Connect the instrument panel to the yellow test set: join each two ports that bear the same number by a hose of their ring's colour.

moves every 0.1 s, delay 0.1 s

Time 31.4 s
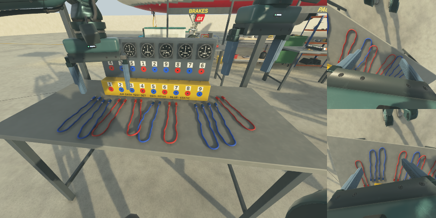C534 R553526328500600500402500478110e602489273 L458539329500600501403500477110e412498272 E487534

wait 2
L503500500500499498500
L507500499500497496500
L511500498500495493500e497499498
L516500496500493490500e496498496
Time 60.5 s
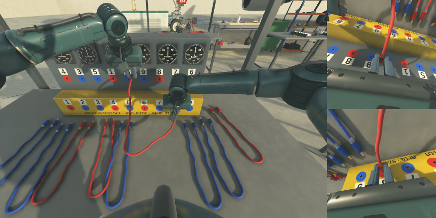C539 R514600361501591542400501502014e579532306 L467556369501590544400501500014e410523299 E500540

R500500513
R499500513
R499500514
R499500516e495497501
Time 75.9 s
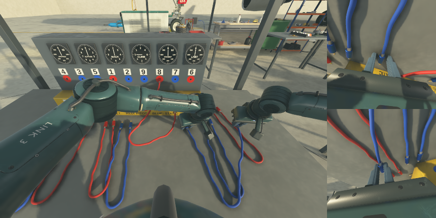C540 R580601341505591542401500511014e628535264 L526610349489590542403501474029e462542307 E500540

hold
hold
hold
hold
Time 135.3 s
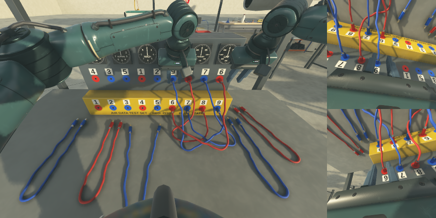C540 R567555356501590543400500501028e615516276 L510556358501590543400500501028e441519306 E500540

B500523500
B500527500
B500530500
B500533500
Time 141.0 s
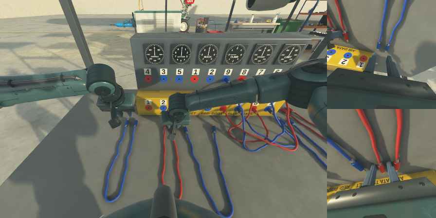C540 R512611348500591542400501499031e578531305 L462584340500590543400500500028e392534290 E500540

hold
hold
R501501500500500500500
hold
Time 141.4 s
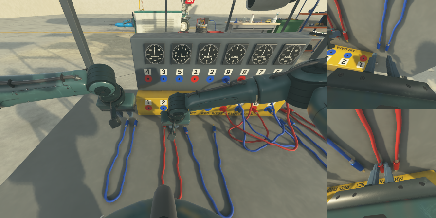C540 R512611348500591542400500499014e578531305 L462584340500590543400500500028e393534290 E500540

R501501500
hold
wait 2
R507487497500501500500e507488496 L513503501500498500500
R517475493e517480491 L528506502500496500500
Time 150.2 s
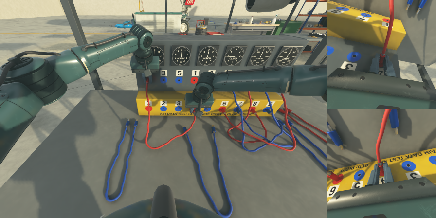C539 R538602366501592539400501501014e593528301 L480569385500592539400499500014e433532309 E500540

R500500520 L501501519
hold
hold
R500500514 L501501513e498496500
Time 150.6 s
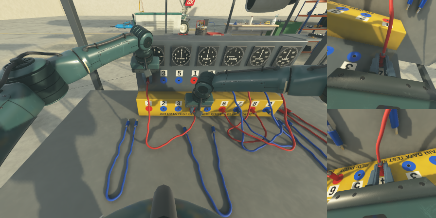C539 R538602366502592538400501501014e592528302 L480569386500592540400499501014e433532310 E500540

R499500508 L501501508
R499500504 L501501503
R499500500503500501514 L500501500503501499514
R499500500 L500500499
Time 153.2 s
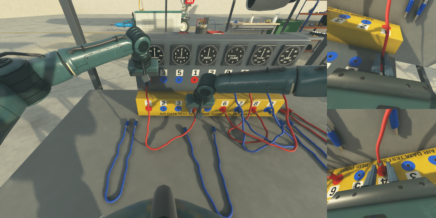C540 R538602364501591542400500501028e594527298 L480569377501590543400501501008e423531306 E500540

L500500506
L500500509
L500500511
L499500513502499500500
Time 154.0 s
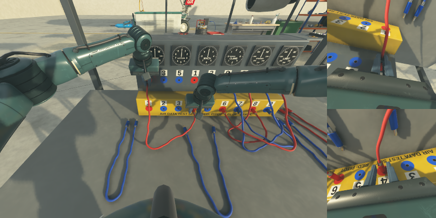C539 R538601364501591542400500501028e595527299 L481569379500592539400500501008e427531308 E500540

L500500520
L500500521
L500500522
hold
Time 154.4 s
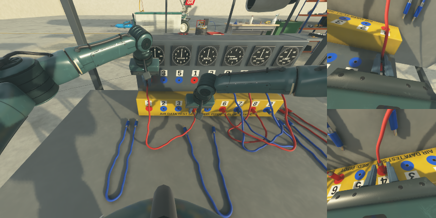C539 R538601365501591542400500501028e595527300 L481569379500593538400499501008e428531308 E500540

L500501523
hold
L501504505499500500500
hold
L501504505
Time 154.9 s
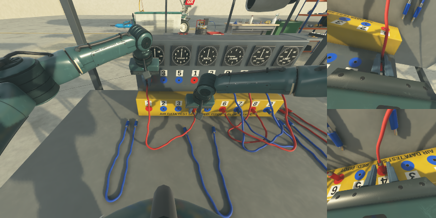C540 R538601364501591542400500501028e595527298 L480569377499594535400499501008e428531307 E500540

hold
hold
hold
L501503504
L501503503
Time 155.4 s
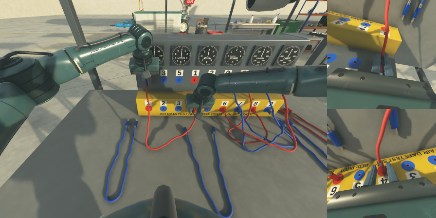C539 R538601364501591542400500501028e595527299 L480570378500593536400499501008e428531307 E500540

L500502502
L500502501
L500501501
L500501501503500500500
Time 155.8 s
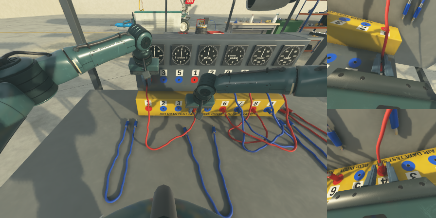C540 R538601364501591542400500501028e595527298 L480569377500593536400499501008e427531307 E500540

L500500501506500499500
L500500501507500498500
L500500501505500499500
L500500501502500500520
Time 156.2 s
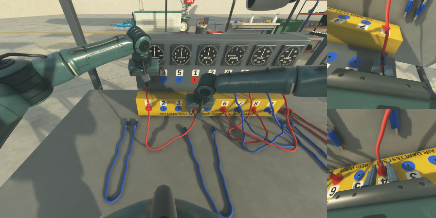C540 R538601364501591542400500501028e595527298 L480570377501590543400500501008e424532306 E500540

L500500501501500500500
hold
L500500500
hold
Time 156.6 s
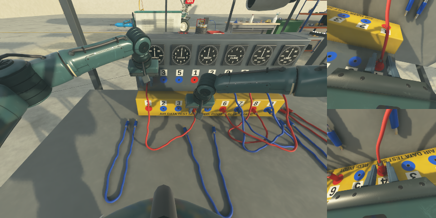C540 R538602364501591542400500501028e595527298 L480570378501590544400500501028e424532306 E500540

hold
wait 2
R500485497
R500469495
R500455493
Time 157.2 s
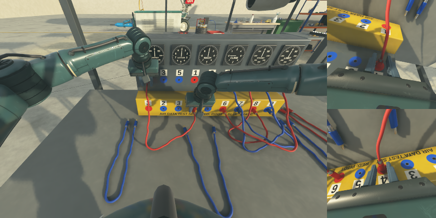C540 R538595363501591542400500501028e596525297 L480570378501590544400500501028e423532306 E500540

R500451492e505476490 L501498499
R500448492e504475489 L505486496500499500500
R502449491e504477488 L512473490500498500500
R509453486500502499500e509480485 L524474479500497500500
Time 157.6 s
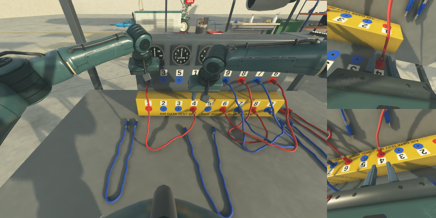C540 R538574360501591542400500501028e598515292 L483564376500590544400501499028e425529306 E500540

R518458480500504500500e516483480 L535483470500496500500
R530472475500505500500e525491475 L541493465500495500500
R539486472500507500500e532499471 L542497464499494500500
R543495471500508500500e534505468 L542500464499494500500
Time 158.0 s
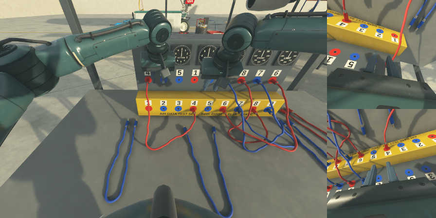C540 R549561350504590542400500508028e608511282 L499559362497590543400501492028e434525307 E500540

R544499470500508500500e533508466 L542501464500495500503
R544501470500508500500 L542502464500495500500
R542501472499508500503 L541506465500495500500e535495498
R535501476499507500500 L536521472499495500500
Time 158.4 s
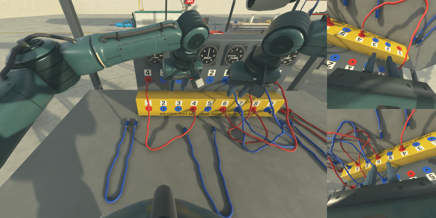C540 R568561337508590542402500520028e621516267 L516560347494590543401501485031e448523307 E500540

R526500482500505499500 L526537483499496500500
R514500491500503499500 L514549495
R505500497 L506553503
L501555508e500526503
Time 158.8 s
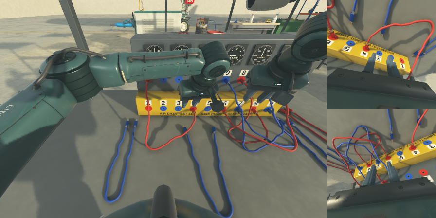C540 R575561332511590541403500525031e626519261 L524578344492590542402500481031e455532308 E500540

L500554508
L500545507
L500534505
L500518503
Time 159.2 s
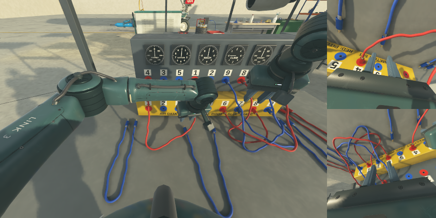C540 R575561332511590541403501525031e626519261 L524598347492590542402500481031e455541308 E500540

L500507501
hold
hold
L500508499
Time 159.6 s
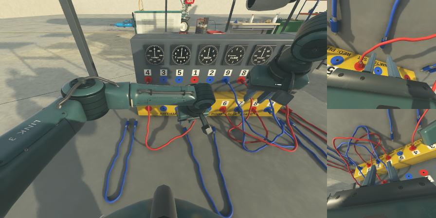C540 R575561332511590541403501525031e626519261 L524600347493590542402501481031e455542308 E500540

L501517498501501499500
L502521495
L501519493
L502516490
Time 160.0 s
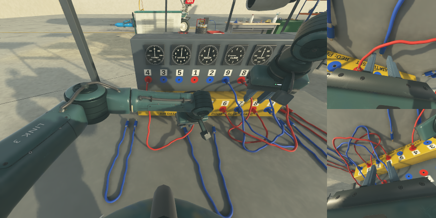C540 R575561332511590541403501525031e626519261 L524607345494590543402502482031e455547308 E500540

L502514490e502505499
Le503501500
L500504497
hold
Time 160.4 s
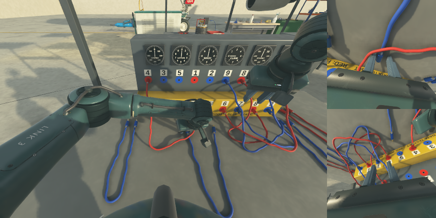C540 R575560332511590541403501525031e626519261 L525610343494590543402502482031e456547308 E500540

L500501499499500501469
hold
hold
hold
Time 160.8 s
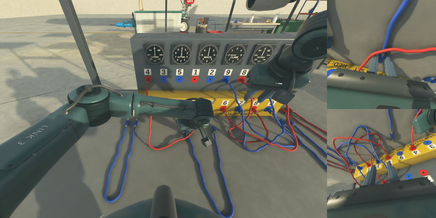C540 R575560333511590541403501525031e625519261 L525610343493590543402501482015e456547308 E500540

hold
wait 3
L499486499
R497500500 L496470497500501500500
R483501498500503500500e492489511 L488459495500503500500
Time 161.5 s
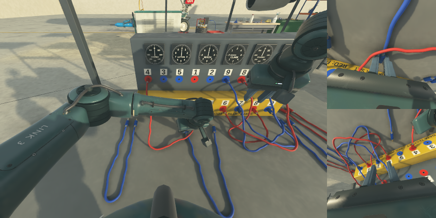C540 R575560332511590541403501525031e625518261 L525606342493590543402501482014e455544308 E500540

R467504497500505500500e484482522 L479459494500505500500
R459515498500506500500e477483530 L467469492500509500500
R460529501500506500500e475490533 L459481491500512500500
R474543505500505500500e481503529 L461490491500511500500
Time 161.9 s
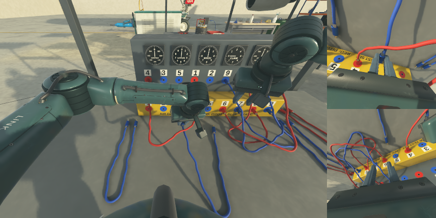C540 R561565332514590540405500531031e617513273 L514593339498590544400501492014e438537309 E500540

R488552507e490513522 L471494493500508500500
R498557508e495520517 L485498496500505501500
R500555509e496521515
R500546508500500501500e495519513 L499501500
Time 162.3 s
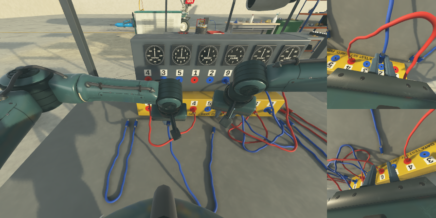C540 R556587335515590540406501534031e613520281 L504590337502590544400501503014e429536308 E500540

R500535506
R500520503
hold
hold
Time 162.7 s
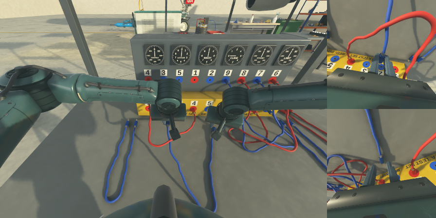C540 R556600337515591540406500535031e612524284 L504591337502590544400501503014e429536307 E500540

hold
hold
R502509504500502500500
R503519508500505500500
R503523509500505500500
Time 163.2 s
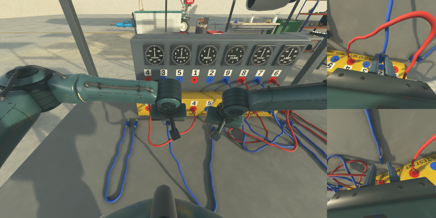C540 R557602338516590540407500536031e611526286 L504591337502590544400501503014e429536308 E500540

R503521509500503500500
R503518508
R503516507e494505506
R501510504e497501503
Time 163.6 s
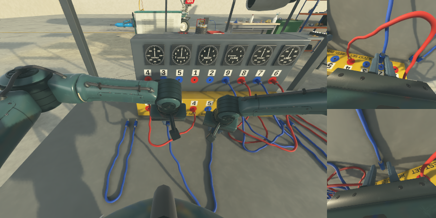C540 R558611341517591539408500540031e609530288 L504591337502590544400501503014e429536308 E500540

hold
R500501500500500500500
R500501500500500500469
hold
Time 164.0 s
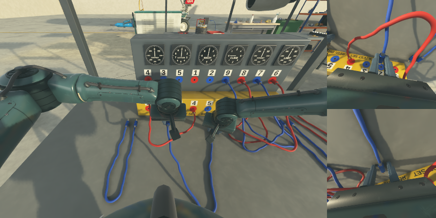C540 R558612342517590539408500540031e609529289 L504590337502590544400501503014e429536308 E500540

hold
hold
hold
hold
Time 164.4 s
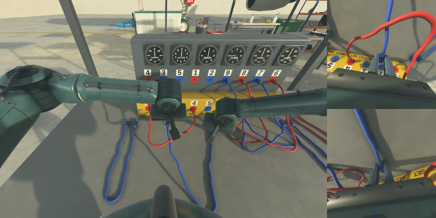C540 R558612342517590539408500540014e609529289 L504590337502590544400501503014e429536308 E500540

hold
hold
R500485498 L498505509499500500500
R500468496 L495510518499499500500
R500452494 L493512523
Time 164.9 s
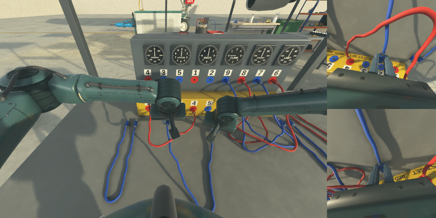C540 R558608341517590539408500540014e609529288 L503592339502590543400501502014e428537307 E500540

R500447493e506476486 L493512523500499500500
R500445493e505475486 L494512523
R500445493e504477486 L494512522500499500500
R500445495e502479487 L495511520
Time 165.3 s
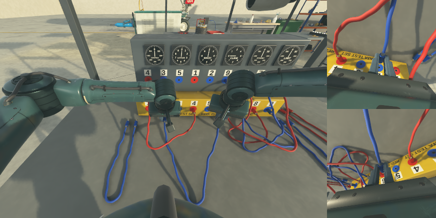C540 R558583338517590539408500540014e613518280 L500598350501590543400501501014e428541308 E500540

R500446499500498499500e500481489 L496510517
R499453514500493499500e497485495 L498506510
R498462530500488500500e493490502 L500502504
R498477545500485500500e489497511
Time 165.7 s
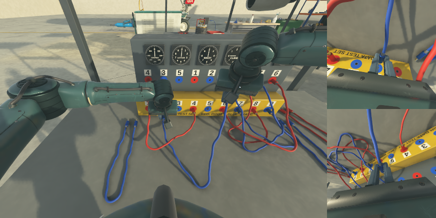C540 R558563344514590540405501532014e612511278 L499600355501590543400501500014e428542308 E500540

R498492553500483500500e486504517
R497505555500482500500e484509521
R497513550501483500500e485513521
R498521536501488500500e490514516
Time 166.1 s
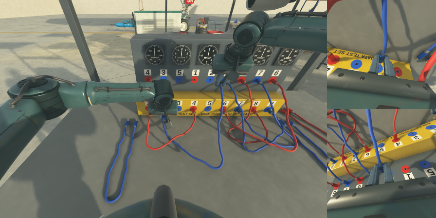C540 R557563365504591542400500508014e605514286 L499600355501590543400501500014e428542308 E500540

R500525520501493500500e495513510
R500517507
R500507502
hold
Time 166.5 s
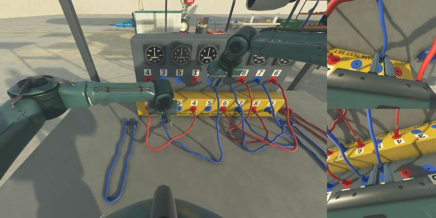C540 R557570370501590543400500502014e604517289 L499600355501590543400501500014e428542308 E500540

hold
R501501505 L500500506
R501501510 L500499511
R500501512 L500500513
R500500511 L500500511
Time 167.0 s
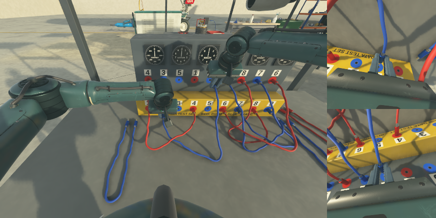C540 R557571373501591542400500502014e602518290 L499600357501590543400501500014e430542308 E500540

R500499509 L500500509
R500499508 L500499508
R500500506 L500500506
R500500505 L500500505
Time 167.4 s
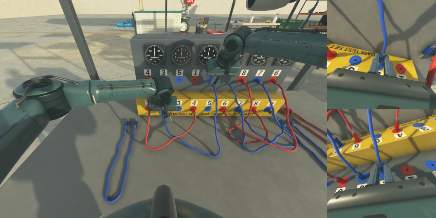C540 R557570377501591542400500502014e600519292 L499600361501590543400501500014e431543308 E500540

R500500505 L501500505
R500499505 L501500505
R500499505 L500500505
R500500505 L500500505e501498500
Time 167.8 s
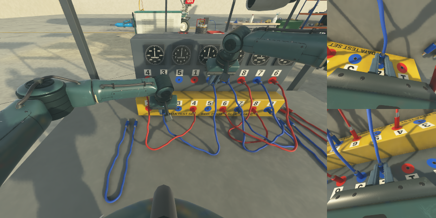C540 R557571378501591542400500502014e599519293 L499600363500590543400500500014e432543308 E500540

R500500505 L500499505e503496501
hold
hold
hold
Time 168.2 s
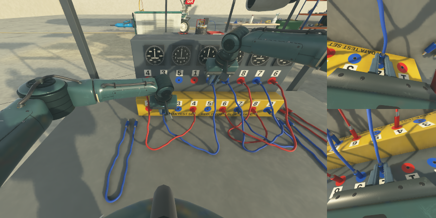C539 R557571379501591542400501502014e598519294 L499600364500591542400500500014e432543309 E500540

R500500507 L500500507
R500500510 L500500511
R500500513 L500500513
R500500513 L501500514
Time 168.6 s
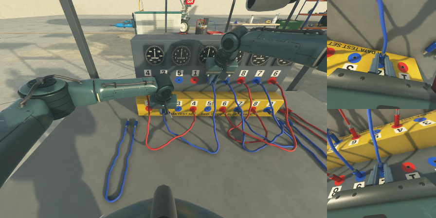C539 R557571381501591541400501502014e597520296 L499600365500591541400500500014e433543309 E500540

R500500514 L501500514
R500500516 L501500516
R500500517 L501500518
R500500519 L501500519
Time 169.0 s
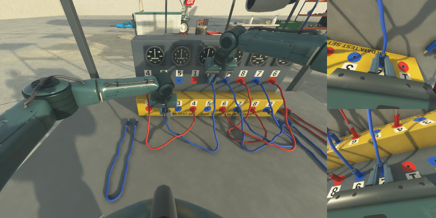C539 R557571382502592539400501502014e595520298 L499600367499592540400500500014e435543310 E500540

R500500519 L500500520
R500500518 L500500521
R500500518 L500501522
R500500519 L501501521
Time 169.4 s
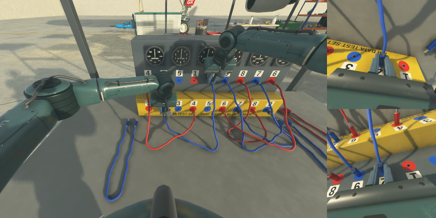C539 R557571384502592538400501502014e594521299 L499600368500592539400500500014e435544310 E500540

hold
hold
hold
R500500513 L500500514
R500500507 L500500508
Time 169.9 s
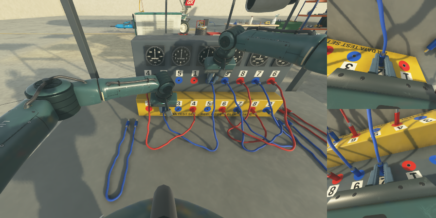C539 R557571384502592538400501502014e594521299 L499600368500592539400499500014e435544310 E500540

R500500502 L500500504
R500500499503500500514 L500500500503500499514
R500500498e504496496 L500500500
Re502496497 L500500500
